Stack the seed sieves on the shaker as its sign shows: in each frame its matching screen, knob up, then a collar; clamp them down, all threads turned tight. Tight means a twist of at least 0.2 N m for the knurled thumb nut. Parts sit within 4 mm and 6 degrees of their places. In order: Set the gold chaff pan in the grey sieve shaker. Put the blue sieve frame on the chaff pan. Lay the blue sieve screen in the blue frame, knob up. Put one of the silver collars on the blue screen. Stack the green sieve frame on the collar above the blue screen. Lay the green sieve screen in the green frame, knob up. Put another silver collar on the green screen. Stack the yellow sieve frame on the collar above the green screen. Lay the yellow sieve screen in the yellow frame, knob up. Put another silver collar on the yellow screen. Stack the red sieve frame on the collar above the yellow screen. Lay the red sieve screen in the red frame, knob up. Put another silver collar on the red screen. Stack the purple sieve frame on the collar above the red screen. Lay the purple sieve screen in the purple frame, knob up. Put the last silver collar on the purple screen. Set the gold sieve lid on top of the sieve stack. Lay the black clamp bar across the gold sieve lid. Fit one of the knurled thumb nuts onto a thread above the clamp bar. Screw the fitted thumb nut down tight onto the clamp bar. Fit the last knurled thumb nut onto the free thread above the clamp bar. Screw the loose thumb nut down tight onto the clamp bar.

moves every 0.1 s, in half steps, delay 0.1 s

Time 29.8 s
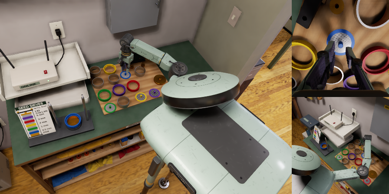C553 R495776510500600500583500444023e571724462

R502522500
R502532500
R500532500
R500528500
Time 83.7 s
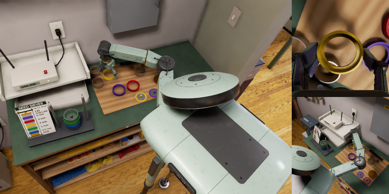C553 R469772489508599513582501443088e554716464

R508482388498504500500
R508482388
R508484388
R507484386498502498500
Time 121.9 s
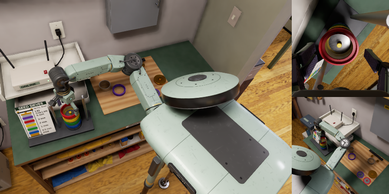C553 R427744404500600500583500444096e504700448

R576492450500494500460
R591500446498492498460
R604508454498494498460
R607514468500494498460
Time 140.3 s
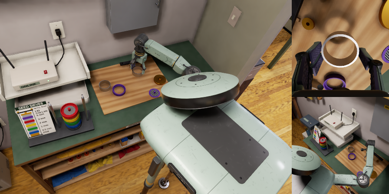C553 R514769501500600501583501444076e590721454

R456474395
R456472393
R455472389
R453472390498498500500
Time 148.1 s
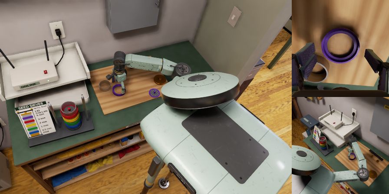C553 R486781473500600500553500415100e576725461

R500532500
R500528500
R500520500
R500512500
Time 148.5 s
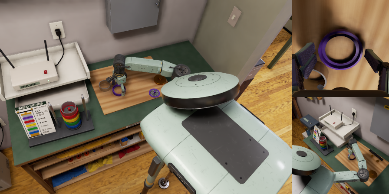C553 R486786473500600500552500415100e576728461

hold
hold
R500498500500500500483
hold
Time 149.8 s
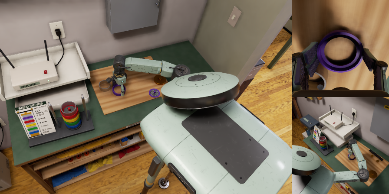C553 R486786473500600500552500415087e576728461

R494452473500496500500
R488450445500494500500
R482450422500492500500
R480454406500492500500
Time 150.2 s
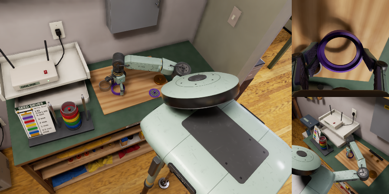C553 R485776466500600500555500416087e575723460

R478456402500490500500
R477458400498490498500
R477458396498490498500
R477460398498490500500
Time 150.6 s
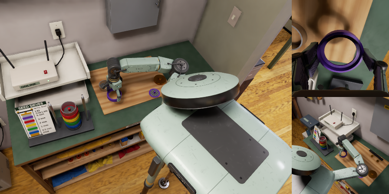C553 R480766443500600501561500421087e567714461

R475460399498490500500
R473462401498490500500
R471460399498490500500
R471460401498490500500
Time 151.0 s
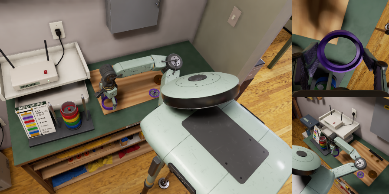C553 R475759425500600501566500425087e559709461

R470460403498490500500
R463458402498488500500
R457456403500488500500e400468482
R449454413500488500500e387492484
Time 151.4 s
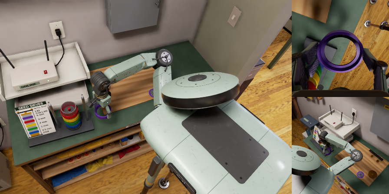C553 R468750405500600500571500430087e543700459

R440456422498488500500e387496476
R429458444498488500500e405486470
R422458465500490500500e420478463
R413462497500490502500
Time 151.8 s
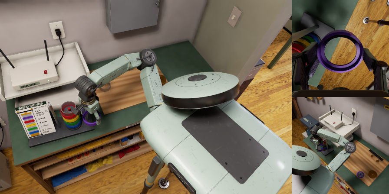C553 R453740390501600500577499437087e516696452

R406472524500490502500
R406482546500492502500
R411492556500494502500
R426500557500494502500
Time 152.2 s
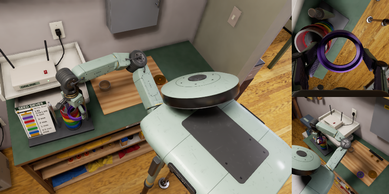C553 R437736396501600500581499441087e508696448

R441506551
R461510538
R477512524502498502500
R492510511
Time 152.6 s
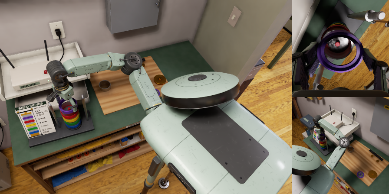C553 R426737404500600499582499443087e503698447

R499504504
hold
hold
R500508500
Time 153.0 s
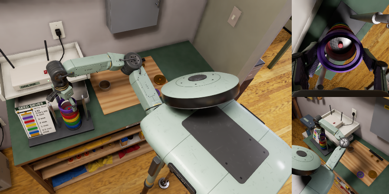C553 R425738405500600500583500444087e502699447

R500518500
R500522502
R500522502
R500518500
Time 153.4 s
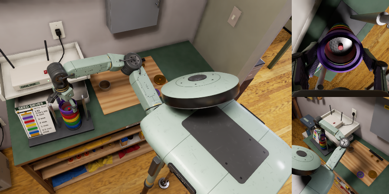C553 R425741406500600500583500444087e503700447

R500512500
R500506500
hold
hold
R500502500500500500511
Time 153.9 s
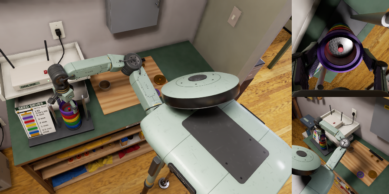C553 R425743405500600500583500444087e503701448

hold
hold
hold
hold
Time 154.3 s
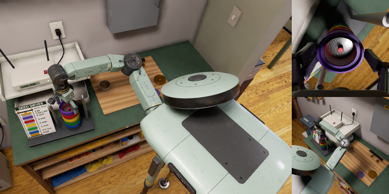C553 R425743405500600500583500444098e503702448

hold
R500492500
R500474500
R502460498
R507454495
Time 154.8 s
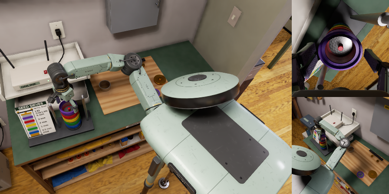C553 R425740406500600500583500444098e503701448

R524462482500498500460
R547472465500496500460
R572488451500494500460
R591500444500494500460
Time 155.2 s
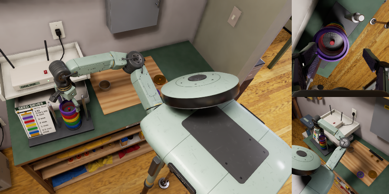C553 R434733399499600500584501446086e507696448

R602512449500494498460
R609522460500494498460
R609528484498494498460
R612534508498496498464
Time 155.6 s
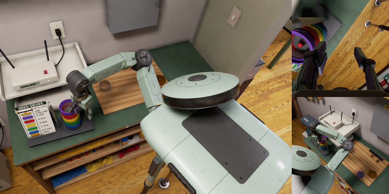C553 R455737391499600501586501449050e518696453

R606536533
R598536550
R594536565
R589536572500502498500e632536519
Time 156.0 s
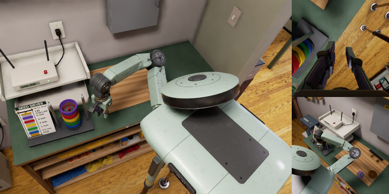C553 R476744400499600500587501450023e539705461

R586534576e654514500
R584532579500502498500e654514486
R583532581500502498500e650522474
R579532581e642520461
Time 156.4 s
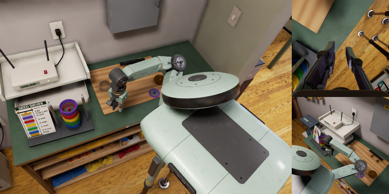C553 R491750414499600500586500449023e563708460

R579532583502502498500e641508445
R579532581502504500500e628504433
R577532582e613510431
R577532584e598526435
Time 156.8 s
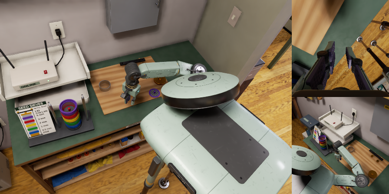C553 R507757431499600500585500447023e592711450

R577532586502502498500e585514433
R577532584502504498500e572516437
R579532585e561528445
R577532584500502500500
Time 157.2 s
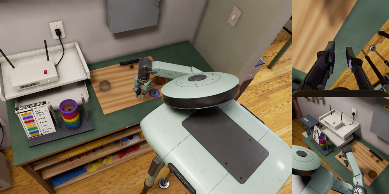C553 R523763448500600500584500446023e610715436

R575534582502502500500e539536460
R572534580502502500500e530500457
R568534577502502498500e525492464
R558532566502502498500e517504477
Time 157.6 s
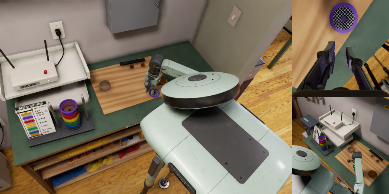C553 R538770464499600499583500445023e619722427

R541532548502502500500e510518488
R524528529
R510520515
hold
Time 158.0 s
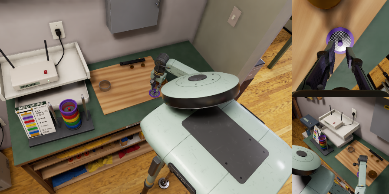C553 R547777473500600500583500444023e622724423

hold
hold
hold
hold
R500510500
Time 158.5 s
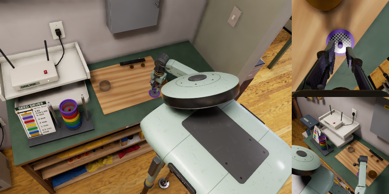C553 R546777473500600500583500444023e622724424

R500520500
R500528500
R500532500
R500528500
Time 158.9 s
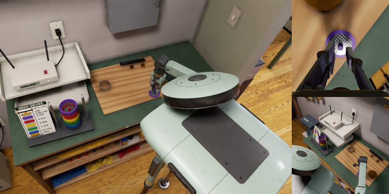C553 R546780473500600500583500444023e622726424

R500520500
R500510500
hold
hold
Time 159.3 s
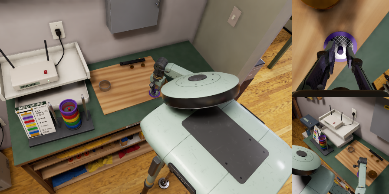C553 R546785473500600500583500444023e622728424

R500500500500500500484
hold
hold
hold
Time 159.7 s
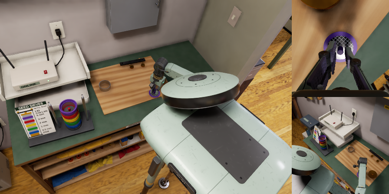C553 R546785473500600500583500444012e622728424

hold
hold
hold
hold
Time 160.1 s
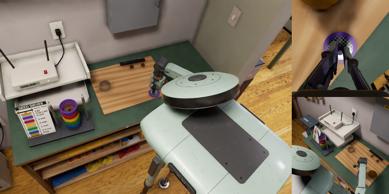C553 R546785473500600500583500444010e622728424

hold
hold
R500484500
R500468500
R491456493
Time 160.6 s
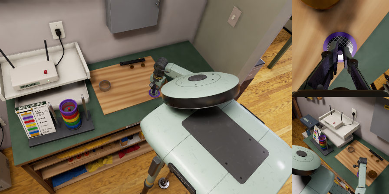C553 R546783473500600500583500444010e622726424

R479454481
R458452462
R440452446
R428456436
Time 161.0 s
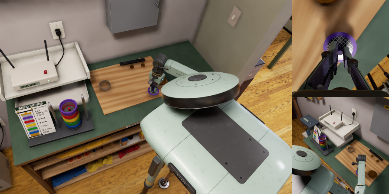C553 R540773468500600500583500444010e619720426

R423460432
R421462429
R419460427
R421462429
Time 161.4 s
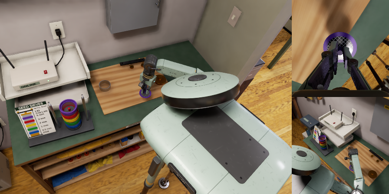C553 R527766456500600501583500444010e613714432

R421462431
R419462429
R419464429
R419464429e411472552
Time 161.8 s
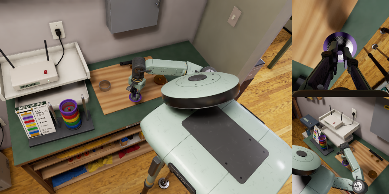C553 R509757440500600501583500444010e597702443

R419462429e403482553
R419464431e393494554
R419464429e385484543
R419464431e380490538
